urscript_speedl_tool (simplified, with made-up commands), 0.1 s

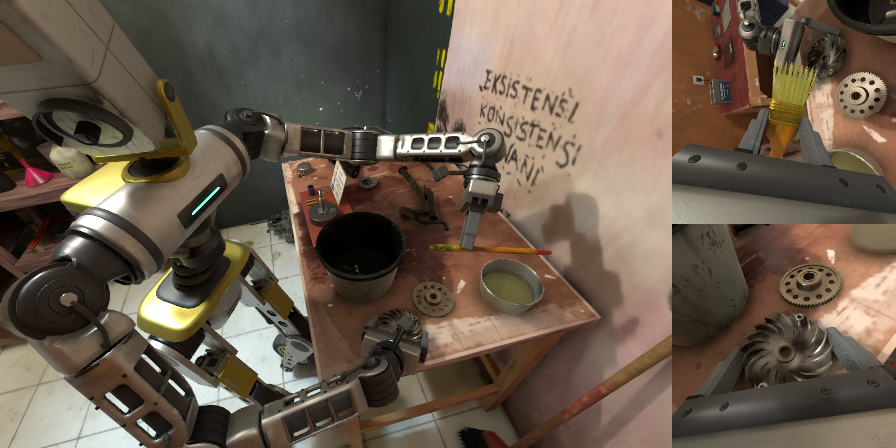R 88 677 343, 32 58 75, 92 0 -40, 106. L 223 476 416, -31 63 -71, 20 78 60, 40. Base. Camera 1474, -6 69 72, 100 9 0

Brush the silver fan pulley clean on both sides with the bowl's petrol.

right: speedl(in_tool([0.000, 0.000, 0.000, 0.00, 0.00, 0.00]), a=5)
right: rq_move(33)
left: speedl(in_tool([0.000, 0.000, 0.000, 0.00, 0.00, 0.00]), a=5)
left: rq_move(186)
set_base([0.000, 0.000, 0.00])
